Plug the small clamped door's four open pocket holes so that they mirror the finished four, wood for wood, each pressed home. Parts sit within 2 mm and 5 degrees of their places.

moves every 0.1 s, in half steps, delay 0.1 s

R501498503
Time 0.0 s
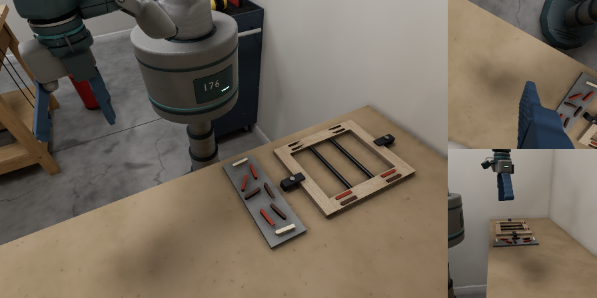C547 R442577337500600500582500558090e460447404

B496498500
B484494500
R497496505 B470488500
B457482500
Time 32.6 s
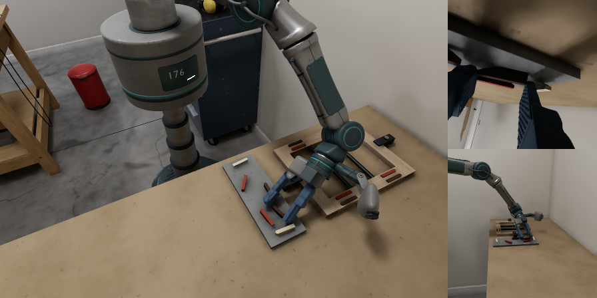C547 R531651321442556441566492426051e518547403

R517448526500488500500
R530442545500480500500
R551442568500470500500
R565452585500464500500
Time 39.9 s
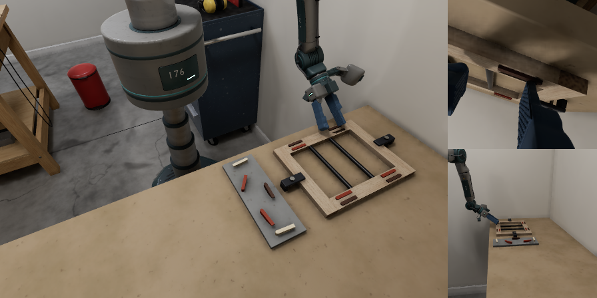C547 R594649406537559428587505549060e539521457

R415448454517464535500
R399456443523456541500
R388468439525450542500
R381476437523450541500
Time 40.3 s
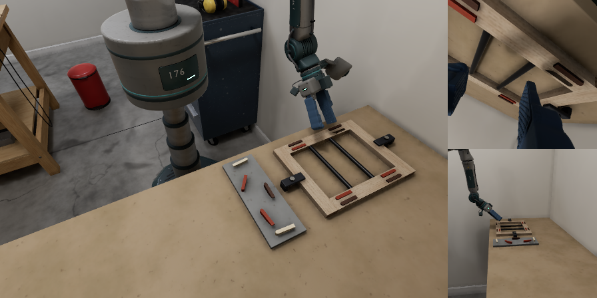C547 R579639398538574445570516570060e530500441

R380482436522460538500
R380486436524472534500
R380492436527486529500
R379498434530498524500
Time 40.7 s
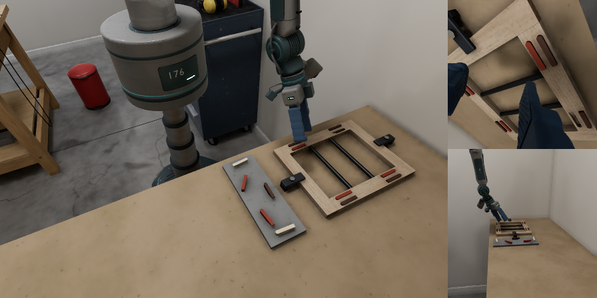C547 R554636384529591469541518590060e513487420

R379504434532506520500
R378510436532506516500
R379518441532498513500
R391524445527488513500
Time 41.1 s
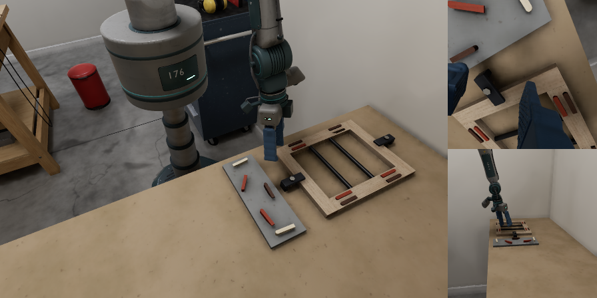C547 R530636370515598490539503592060e497485404

R413530455520480514500
R434534467514476512500
R460534482507480511500
R482528492503488506500
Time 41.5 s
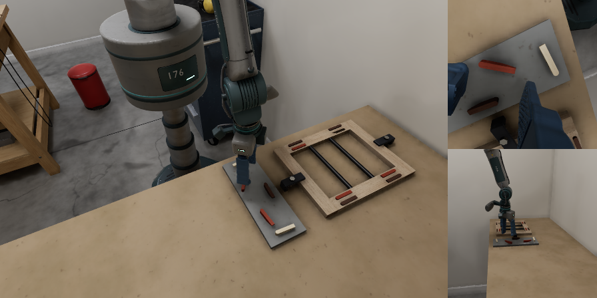C547 R511643360506599508528490596060e487492390

R494514499
R499502502
hold
hold
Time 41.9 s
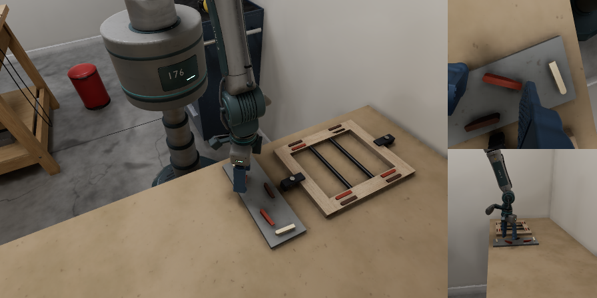C547 R509647359503599510523490597060e487496388

hold
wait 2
R501500503
hold
R501498503
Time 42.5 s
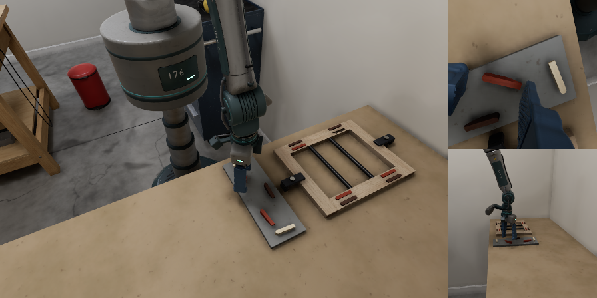C547 R509647359503599510523490597060e487497388

hold
hold
R498508503
R499518506502500501500
R499522506
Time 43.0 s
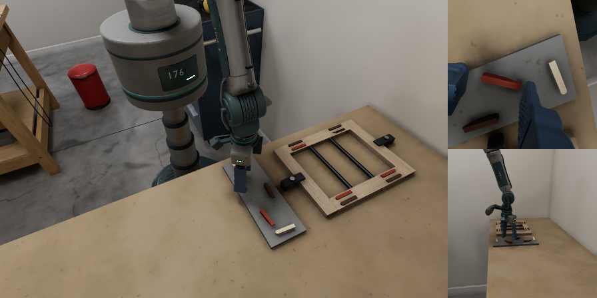C547 R509648360503599510523490597060e487497388

R501518503
R501514503
R499512502
R499510502
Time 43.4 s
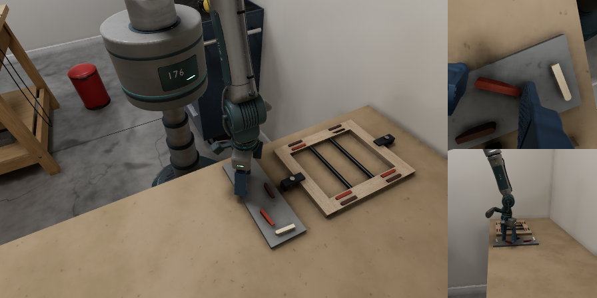C547 R509652360502599511523489597060e488501387

R499508502
hold
hold
R499498502
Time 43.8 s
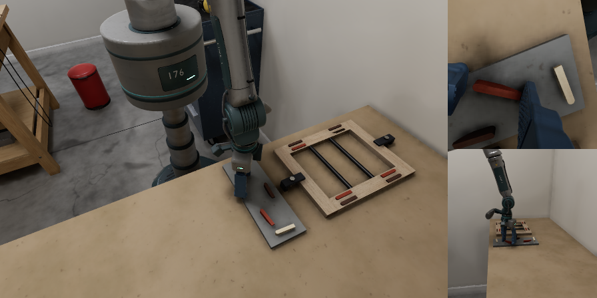C547 R509654360502599511523489597060e489503386

hold
R499498502500500500482
hold
hold
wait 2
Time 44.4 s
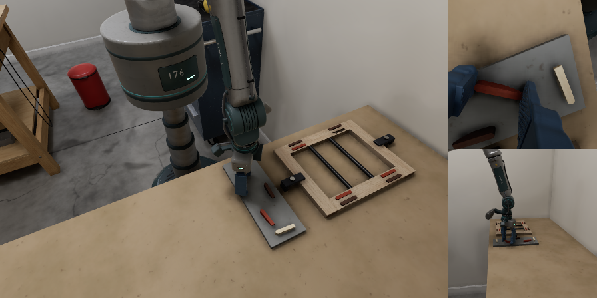C547 R509654360502599511523489597051e489503386

hold
R502482504498498499500
R508462507498492499500
R527444518500478500500
R549438528502460501500
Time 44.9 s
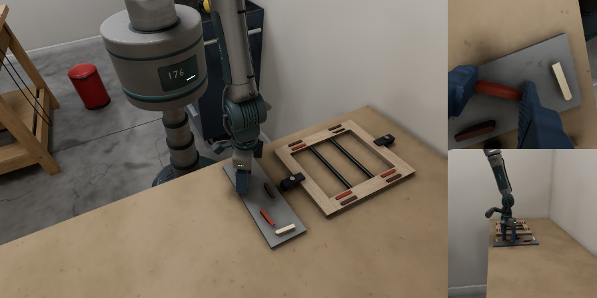C547 R510652360503599510522490597051e489500387

R576440541501440503500
R593448550500424500500
R604460556500416500500
R604470556500414500500
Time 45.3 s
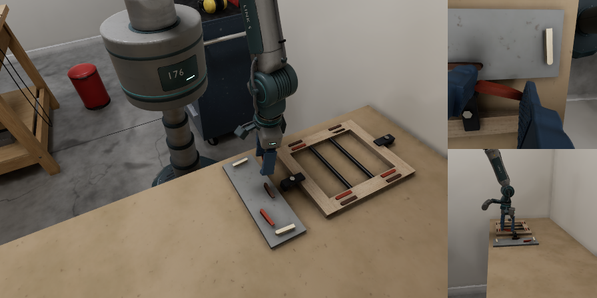C547 R524639368498599510480490597051e497492398

R602480555500416500500
R600486554501416498500
R601492553501416498500
R601496553501416498500
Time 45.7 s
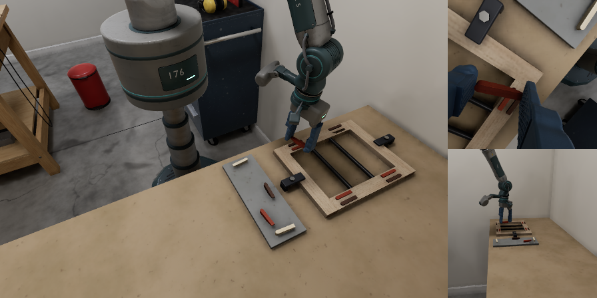C547 R546635379491599507427489567051e510493410

R601504553500416500500
R601508553501418498500
R598516551501420498500
R591522547499424497500
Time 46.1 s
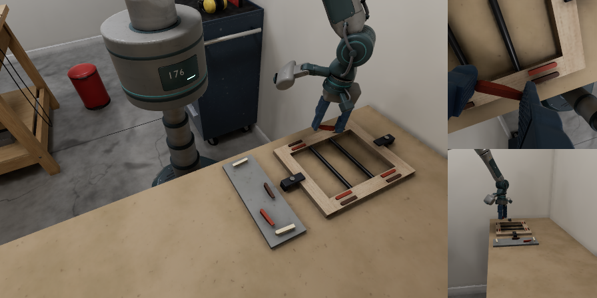C547 R569635390488599501401488512051e522500421

R575528538499436497500
R558532531499452497500
R534532517501470498500
R514526508499486497500
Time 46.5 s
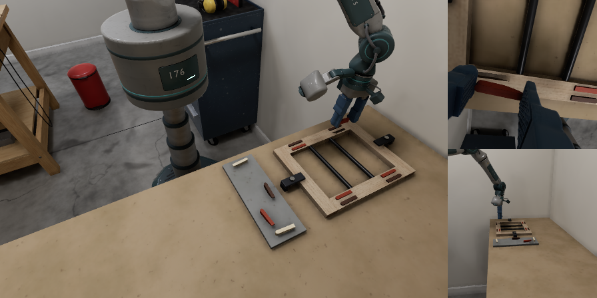C547 R586641399489599496407488465051e530511429

R503514502499496497500
hold
hold
hold
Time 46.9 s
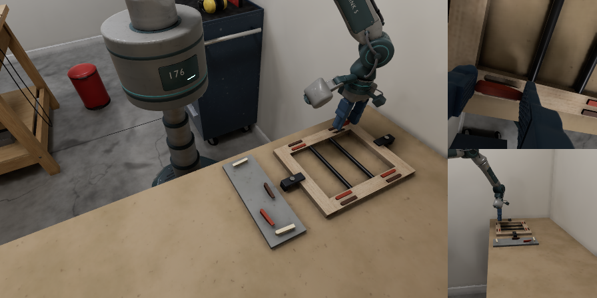C547 R588646400490599495409489459051e531515430

hold
R496496500
R494496499
R494496499
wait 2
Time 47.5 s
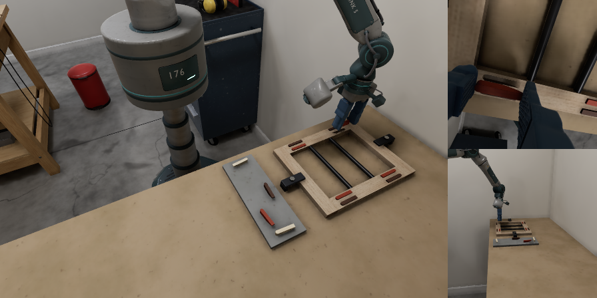C547 R588645399490599495409489459051e531515430

R491504500498500503500
R487510499495500509500
R487514499496500511500
R491512500494498510500
R491508500494500515500
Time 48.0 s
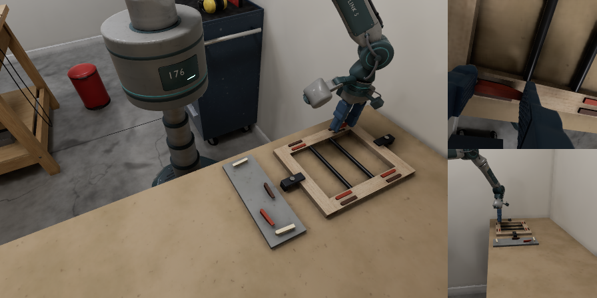C547 R586648399485599493410483460051e532518431

R493500501492500518500
R496500500493500517500
R497500501494500510500
R497500501
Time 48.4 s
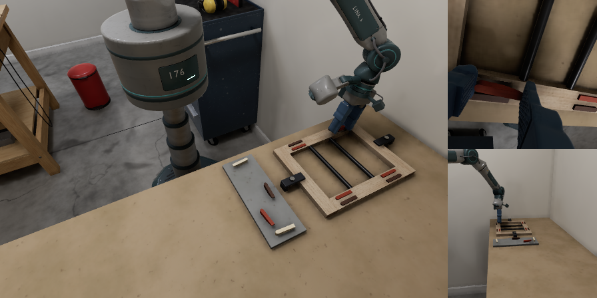C547 R585649399473596488413471461051e534526433

R499502502
R501500503
R502500504
R502498504
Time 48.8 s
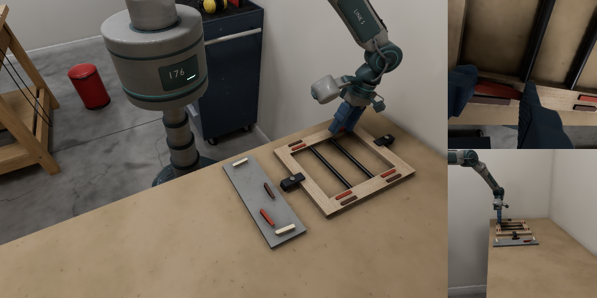C547 R586650399471595487413469461051e535529434

R501498503
R499500502502500492500
R497506501507500483500
R496508500510500478500
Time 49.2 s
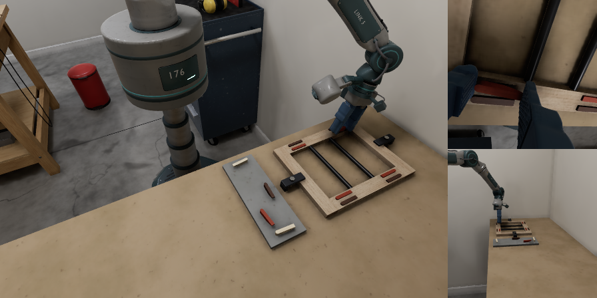C547 R587650400472595487413469461051e535528434

R496508500510500478500
R497504501507500483500
R498502499504500489500
R499498502503500495500
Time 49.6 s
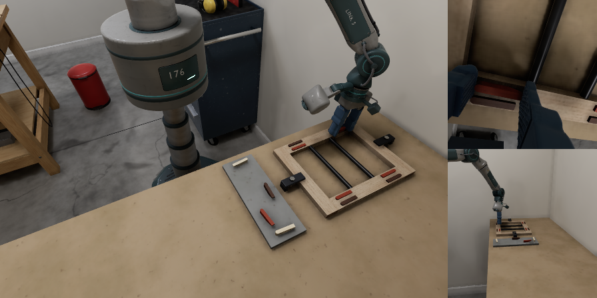C547 R586653400487599494410486459051e532521430

R497498501
hold
hold
R497496501500500500510
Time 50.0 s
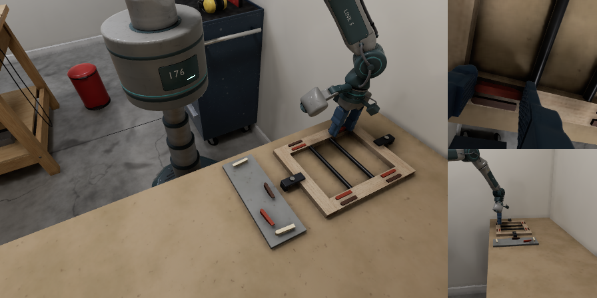C547 R587653400490599495409489459051e532521429

R497496501500500500509
hold
hold
hold
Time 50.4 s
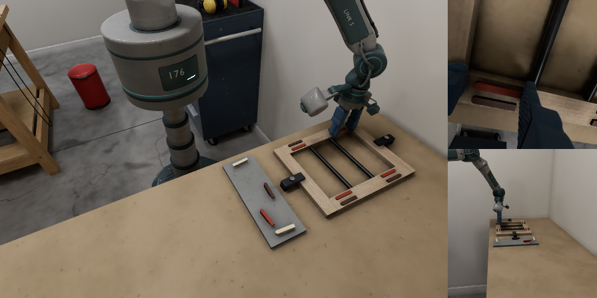C547 R587653400489599495409488459060e532521429

hold
hold
R496492500500500496500
R498488499502500492500
R515486506503500490500
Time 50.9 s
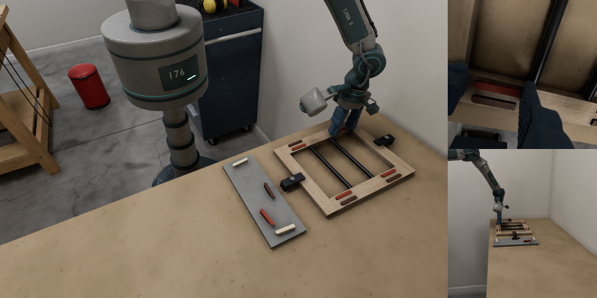C547 R587652400491600496409490459060e532520429

R533490514505500491500
R542496519505500491500
R536502518504500493500
R521506512
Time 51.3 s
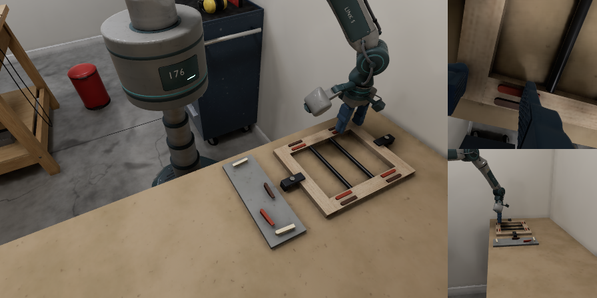C547 R594652402497600499409497459060e532520430

R506510506
R499510502
R499512502
R499516502
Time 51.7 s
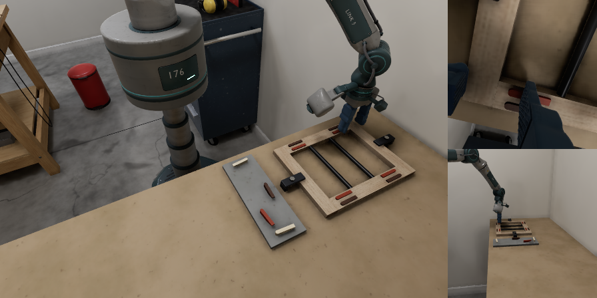C547 R596653403498600499409498459060e533523431

R501520503
hold
hold
hold
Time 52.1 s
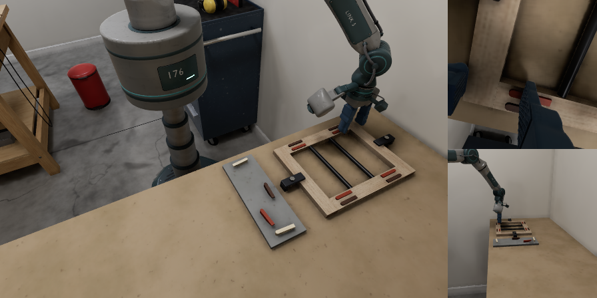C547 R596653403498600499409497459060e533524431

R496504502499500497515
R494488503
R483460509
R470430513
R453412517
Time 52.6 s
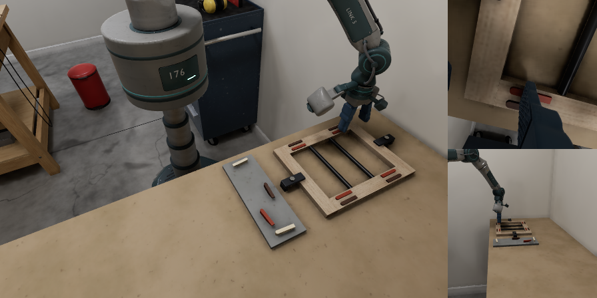C547 R595651404498600499409498459075e533519431

R443412523
R446426522
R452444519
R464462514
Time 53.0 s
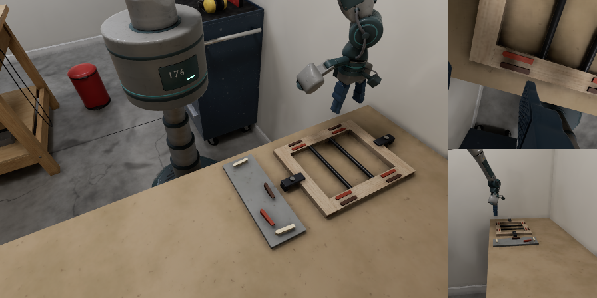C547 R585634408500600499409499459075e527498434

R476474510
R485486506
hold
hold
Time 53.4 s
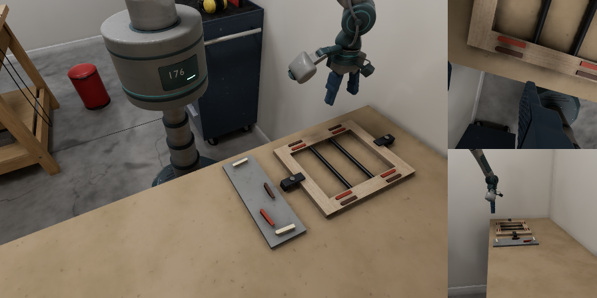C547 R580628411499600499409499459075e524491435

hold
hold
hold
hold
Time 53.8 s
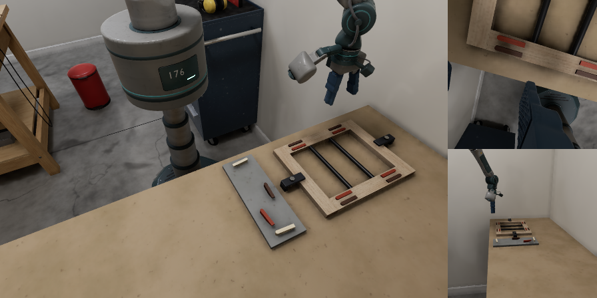C547 R580628411499600499409498459075e524491435

hold
hold
hold
hold
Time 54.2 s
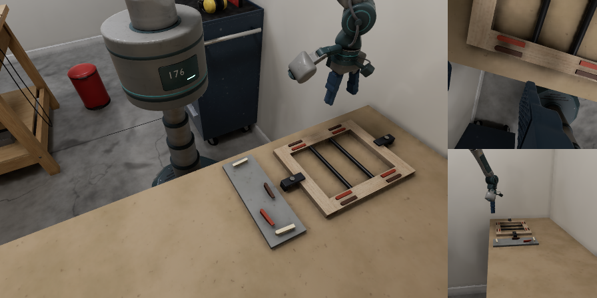C547 R580628411499600499409498459075e524491435

done
